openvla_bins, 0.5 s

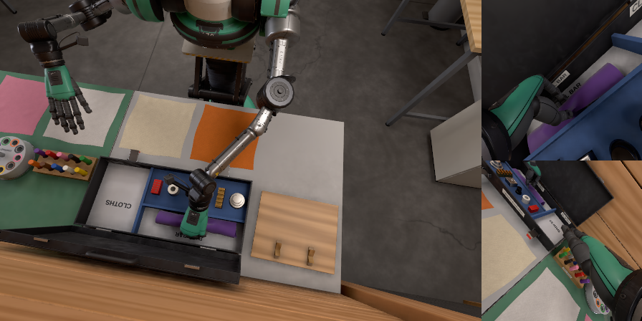R -511 -178 797, -1 37 93, 18 91 -36, 29, tips 56 104 74, 27 144 97, 5 153 102, -18 145 97, -40 123 85. L -158 223 817, -2 40 92, 33 -86 38, 15, tips 19 -22 126, 22 -54 127, 1 -51 128, -12 -46 121, -28 -49 110. Base. Camera 1687, 1 -35 -94

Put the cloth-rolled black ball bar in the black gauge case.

128 128 128 128 128 128 78 128 128 128 128 128 128 128 128 128 128 128 128 128 128 128 128 129 130 128 127 129 1 128 128 128 128 128 128 128 128 128 128 128 128 128 128 128 128 128 128
